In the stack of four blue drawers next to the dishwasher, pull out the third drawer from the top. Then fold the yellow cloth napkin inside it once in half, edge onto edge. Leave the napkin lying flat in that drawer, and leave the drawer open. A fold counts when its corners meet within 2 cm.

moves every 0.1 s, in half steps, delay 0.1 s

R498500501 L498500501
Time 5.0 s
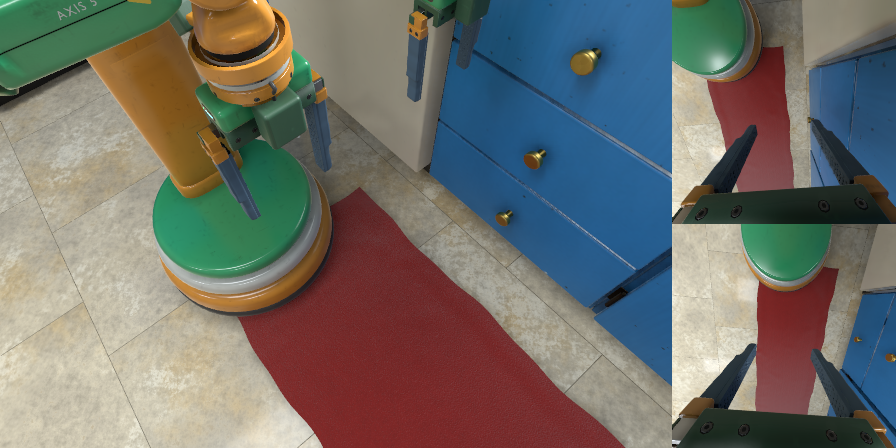C560 R479588311499600500579501561080e430530297 L525602363499600500579500562080e502541408

R493500499 L504496496501492497500
R487500497 L515490490498478492500
R479500495 L520488486499468489500
R472498494 L522488487499464489500
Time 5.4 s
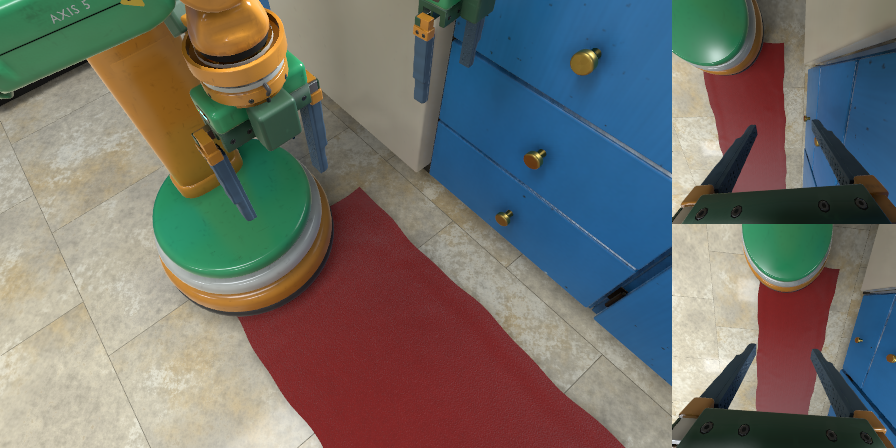C560 R477588310499600500579501561080e429530296 L527601361503600500572498569080e502541407

R467498492 L523486484499464489500
R462500492 L524486486500464487500
R460500491 L521486485500464487500
R457500490 L522488487498466487500
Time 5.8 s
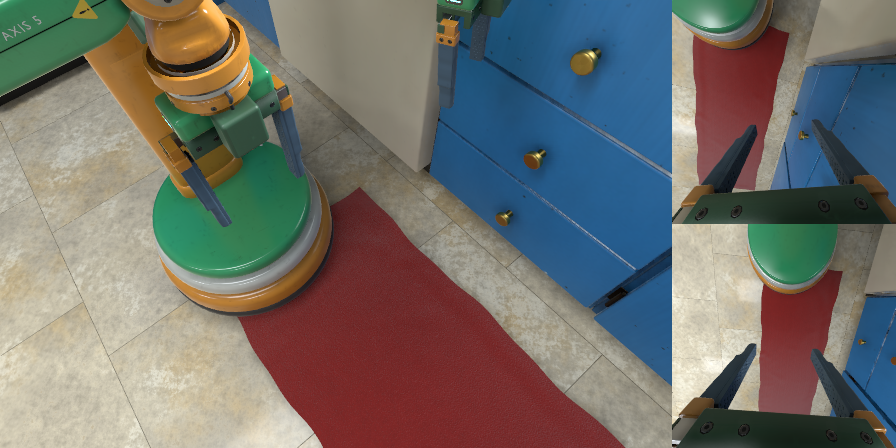C560 R470587309500600500579501561080e424531293 L532598358511599502551493586080e502543402

R456500488 L522488487498466487500
R454500489 L522486487499466489500
R456500488 L521486485499466489500
R456500488 L522486487498466487500
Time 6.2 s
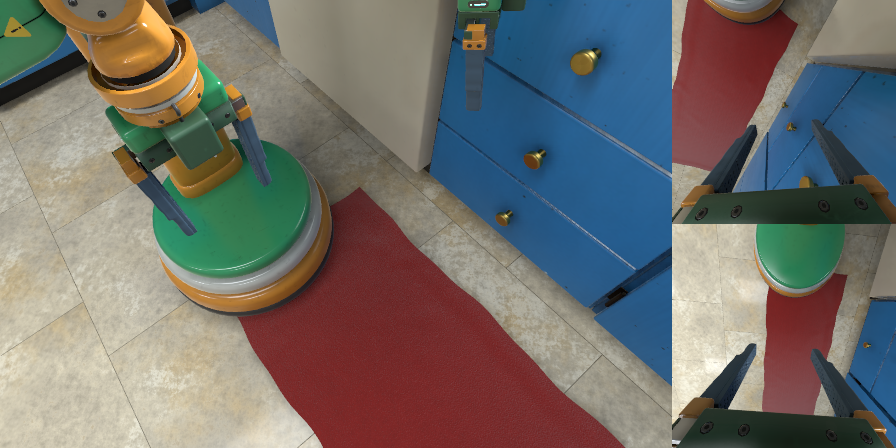C560 R462587306500600499579500561080e415532290 L537596355517598505528490595080e502544397

R456500488 L524486486500464487500
R457500490 L522486487500464487500
R457500490 L522486487498466487500
R454500489 L522486487498466487500
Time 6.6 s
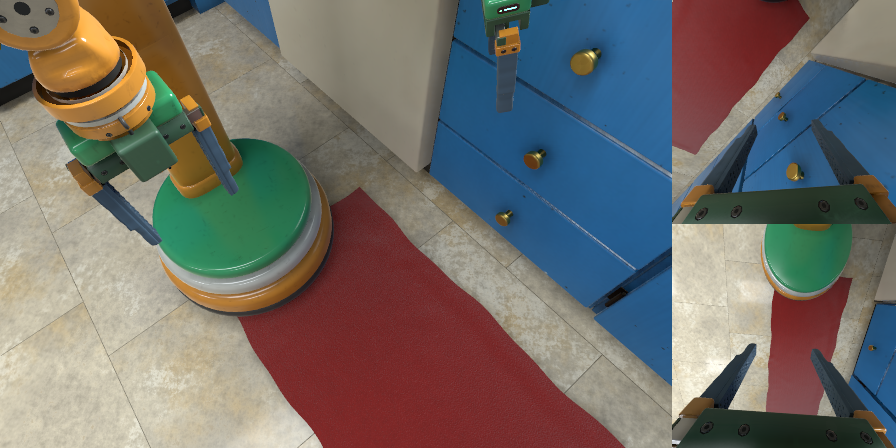C560 R453587304500600499579501561080e407532287 L542593352524596510502489599080e502545390

R454500489 L521486487499466489500
R457500490 L521486487499466489500
R459500489 L521486487500466487500
R459500489 L521486487500466487500
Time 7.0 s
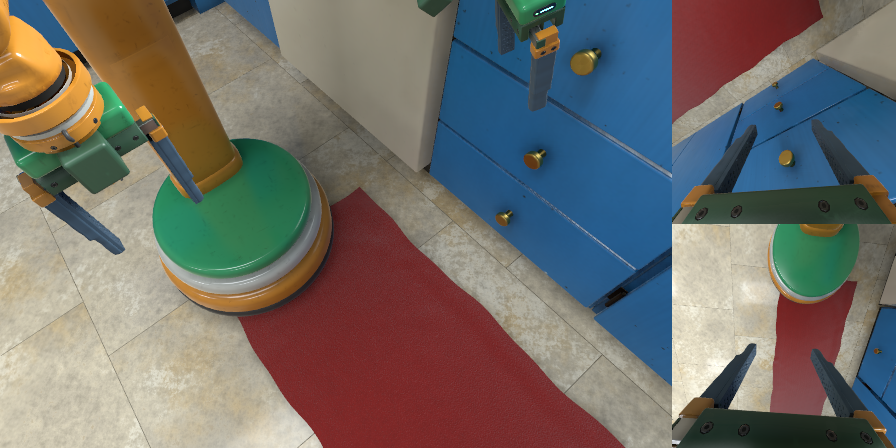C560 R444587302500600499579501561080e397531286 L547590349528594516476491597080e503544382

R462500490 L521486487498466487500
R465500493 L521486487498464487500
R472498494 L521488487499466489500
R479500495 L521488487499466489500
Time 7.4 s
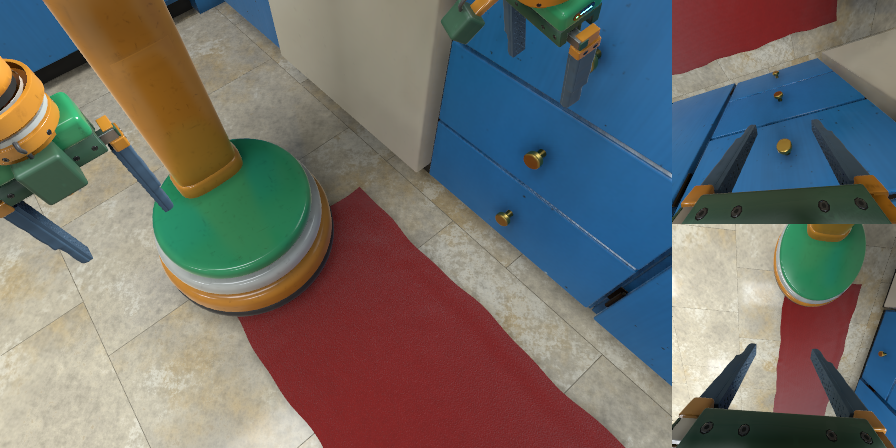C560 R436587300500600499579501561080e389528285 L552588346531592524451494587080e504542374

R486500498 L515490490500476491500
L506494495499488494500
hold
hold
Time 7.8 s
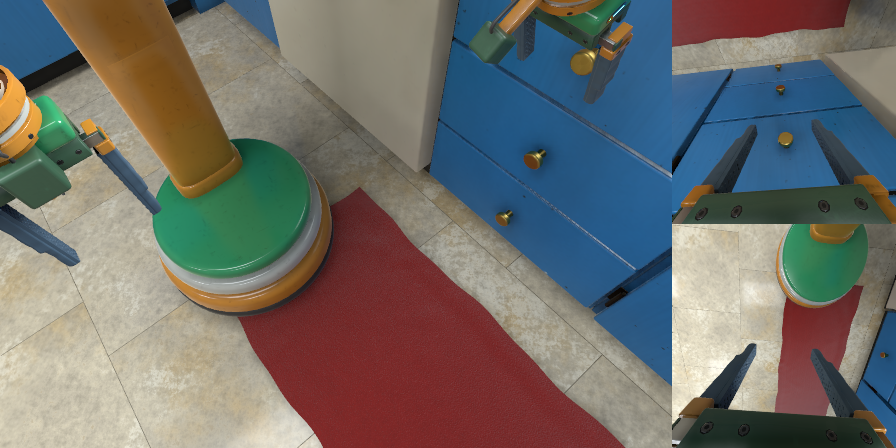C560 R434587299499600499579501561080e386527285 L554586345532590529439497579080e505538368

hold
hold
R500502500502500499500
R500508500e501502497 L499506503e503506501
R498516501500500500500e501512497 L499516503e503516501
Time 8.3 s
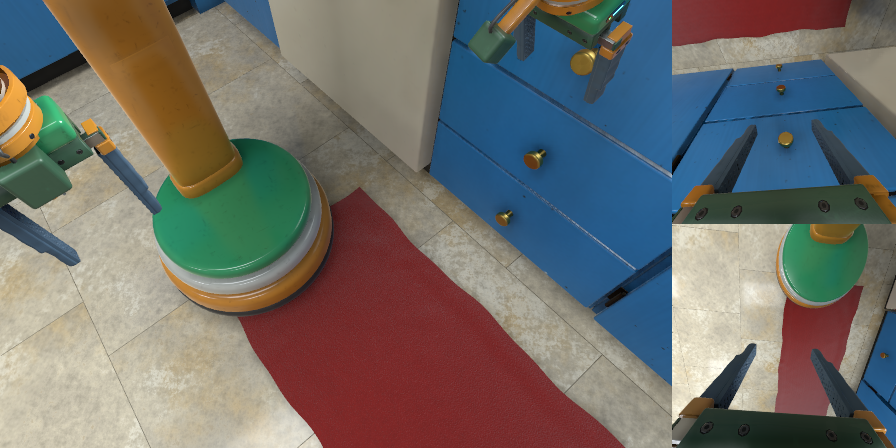C560 R434587299499600500579501561080e386527285 L554586345532590528439497579080e505539368

R498526501e502526499 L498528501e502528499
R500538500e502538499 L498538501e499536498
R500548500e501544502 L498546501e499542498
R499554503e501546502 L498552501e499544498
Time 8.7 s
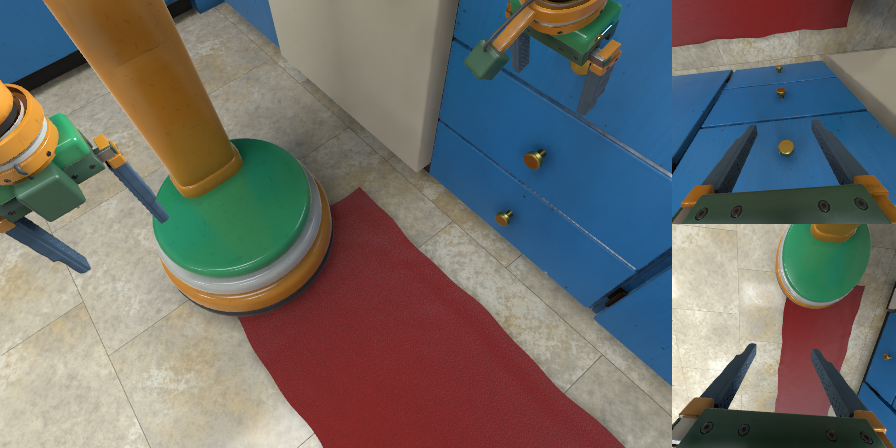C560 R434593299499600500579501561080e386532285 L554592345532590528439497579080e505544368

R499548503e500546500 L498548501e499544498
R498546501e500546500 L500546500e499544498
R498542501e500544500 L500542500e501542497
R498544501e500544500 L498542501e500542500
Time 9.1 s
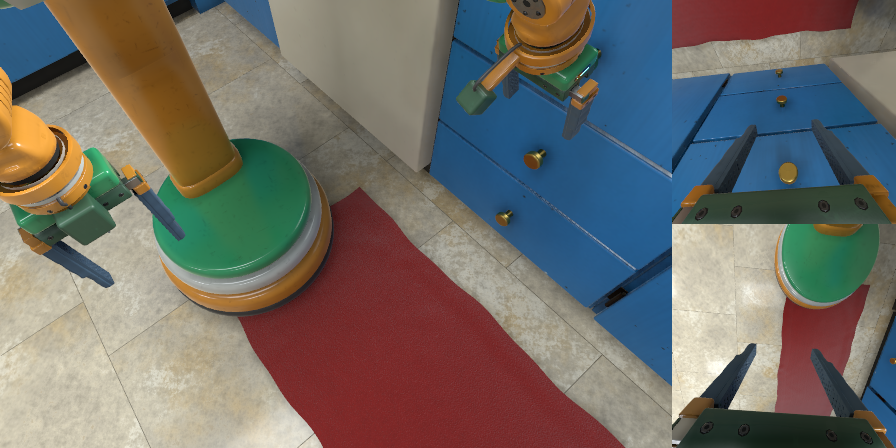C560 R434602299499600500579501561080e386542285 L554601345532590529439497579080e505553368

R500540500e502542499 L498540501e500542500
R500542500e502544499 L499542503e500542500
R500544500e500544500 L500542500e501542497
R498546501e500544500 L500544500e501542497
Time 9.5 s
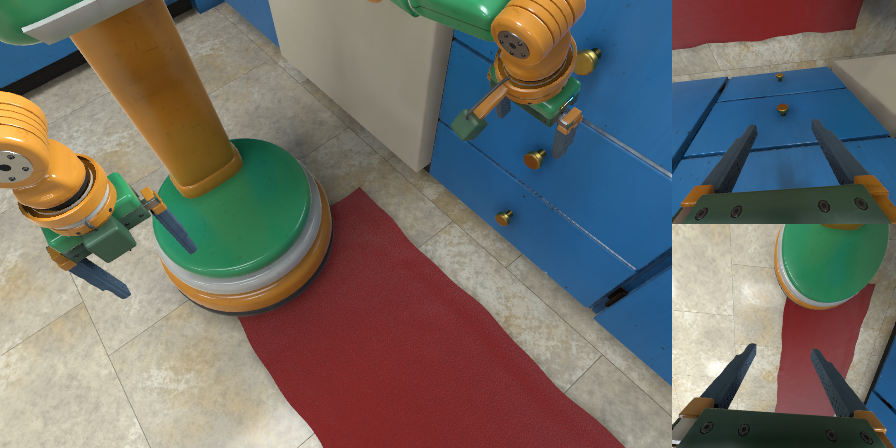C560 R434612299499600500579501561080e386551285 L554611345532590528439497579080e505562368

R498544501e500544500 L498544501e499544498
R498542501e500544500 L498542501e500544500
R500540500e502544499 L498540501e502542499
R500542500e502542499 L500542500e502542499
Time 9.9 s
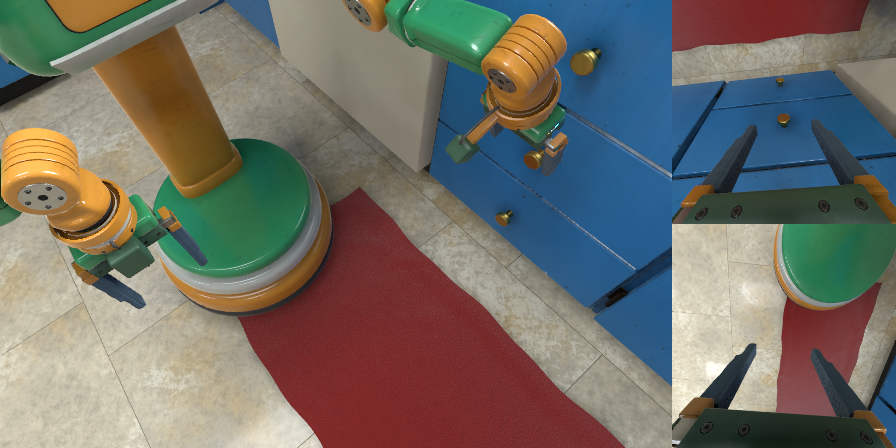C560 R434622299499600500579501561080e386560285 L554621345532590528439497579080e505572368

R500544500e502544499 L501544502e499544498
R498544501e500544500 L499542503e499544498
R498542501e500544500 L498542501e500542500
R498538501e502542499 L498538501e502542499
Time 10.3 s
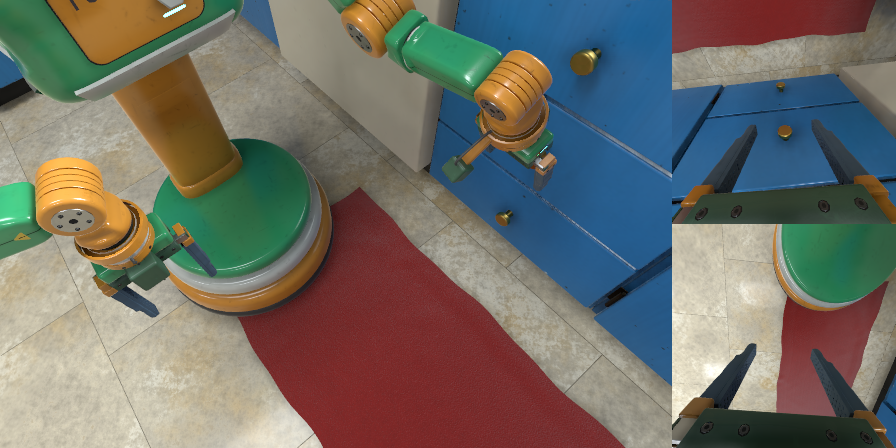C560 R434631299499600500579501561080e386569285 L554630345532590528439497579080e505581368

R500530500e503538496 L500530500e504540498
R500518500e501526497 L500518500e502526499
hold
hold
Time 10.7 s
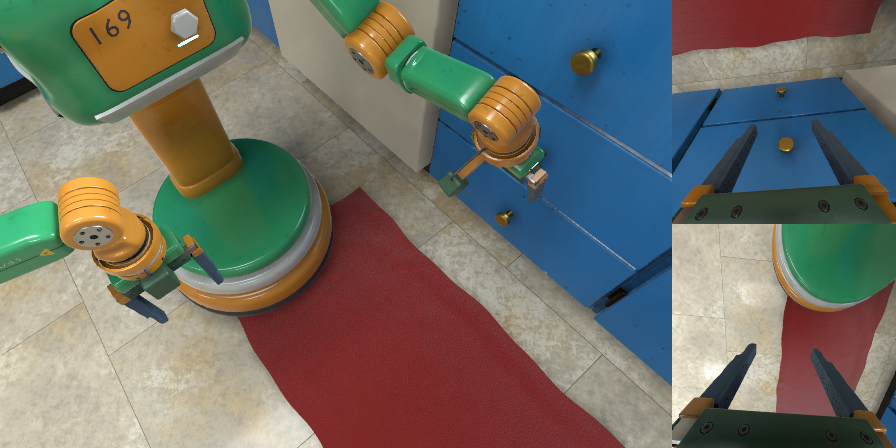C560 R434637299499600500579501562080e386577285 L554636345532590528439497579080e505589368

hold
hold
L509506509500500500493
L521514519500500500483
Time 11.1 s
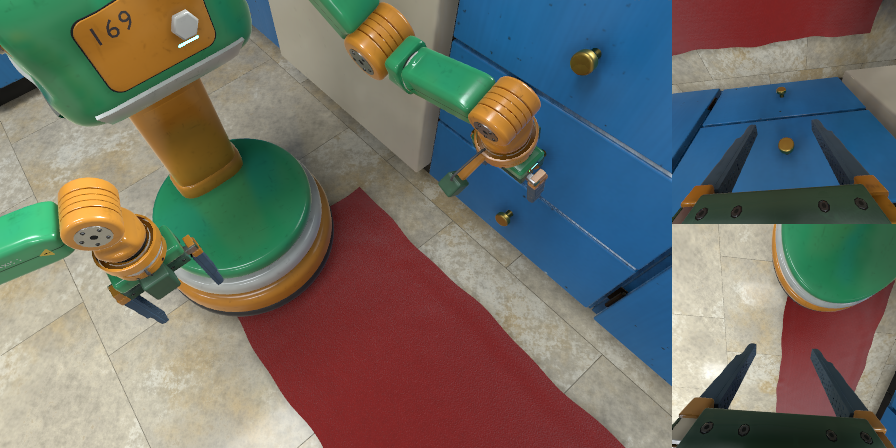C560 R434637299499600500579501561080e386577285 L554636345532590528439497579080e505589368

L531520527
L537520529500500500494
L536516527
L529510521497502499495
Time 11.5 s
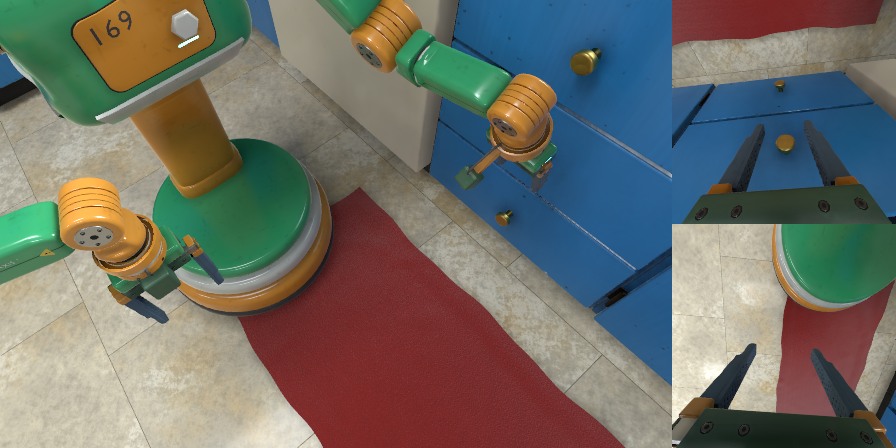C560 R434637299499600500579501561080e386577285 L561640350532590529439496579057e507587370

L523506520
L520506517500500500500
L512502510
hold
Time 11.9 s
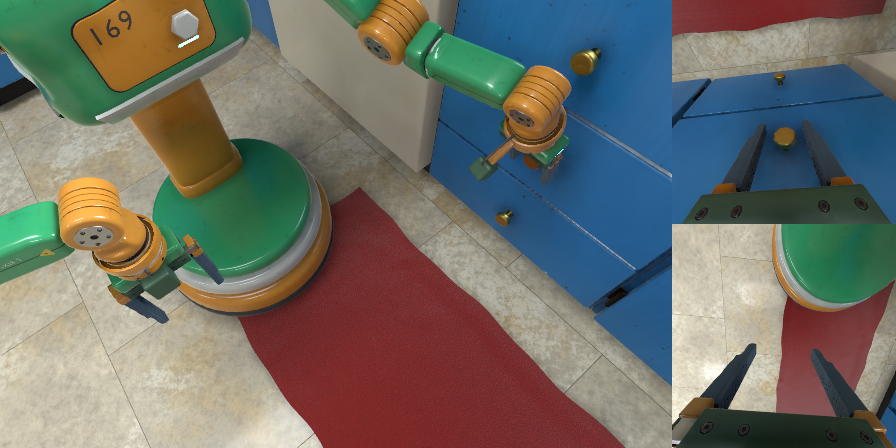C560 R434637299499600500579501561080e386577285 L566642354531591528439497579052e510586371

hold
L498500501499500498460
L498500501499500498460
L498500501500500500460
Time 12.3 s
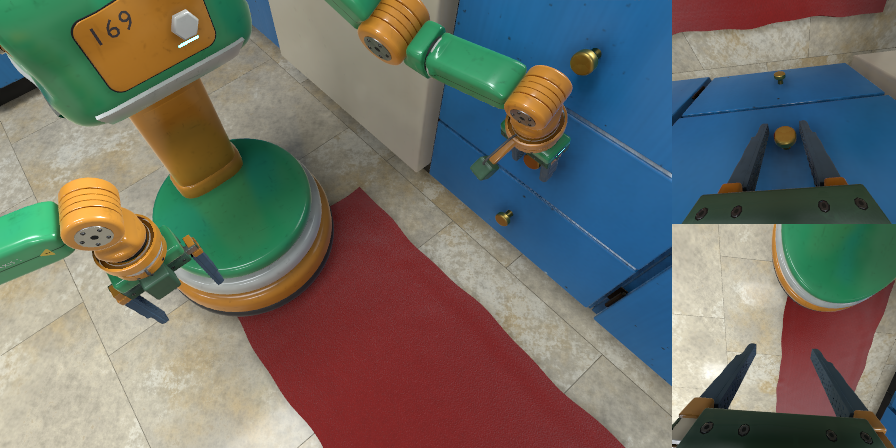C560 R434637299499600500579501561080e386577285 L566642354532591528439497579033e510585371

L500500500500500500471
hold
hold
Le505494502
L501498497e514488511
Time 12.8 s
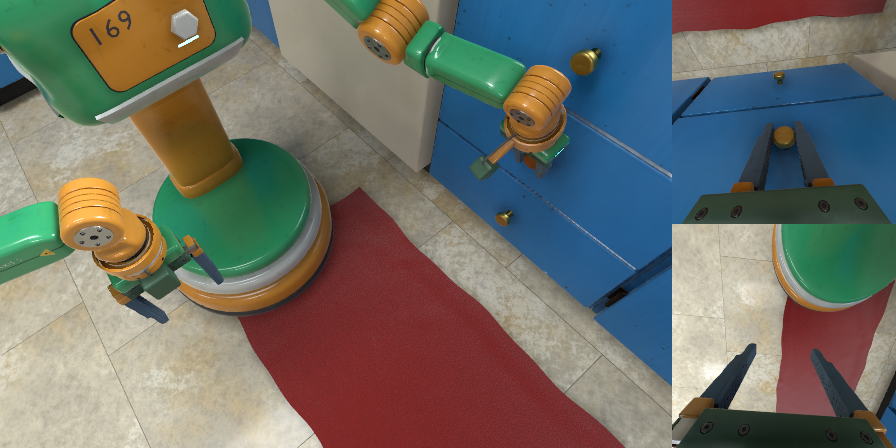C560 R434637299499600500579501561080e386577285 L566642354532591528439497579029e510586372

Le519484515
Le521480516
Le518478513
Le519476511
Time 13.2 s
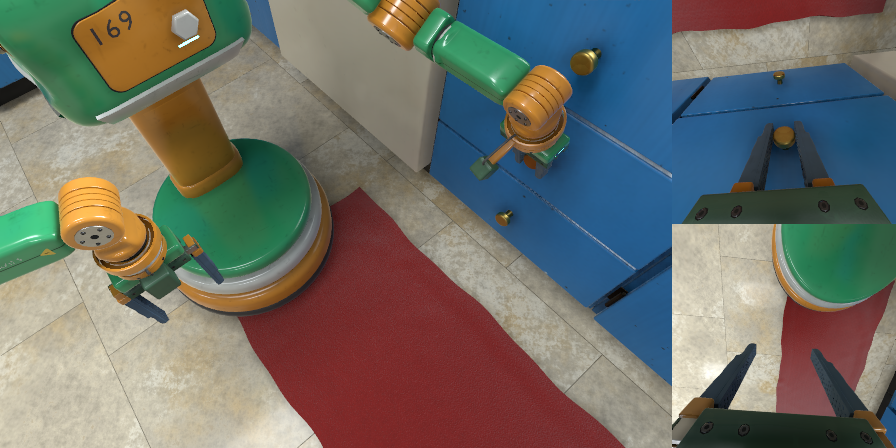C560 R434637299499600500579501561080e386577285 L566642354532591528439497579029e513583375

Le516476510
L503498496499502498500e518474509
L496498493e514478506
L482498482497502499500e507490505
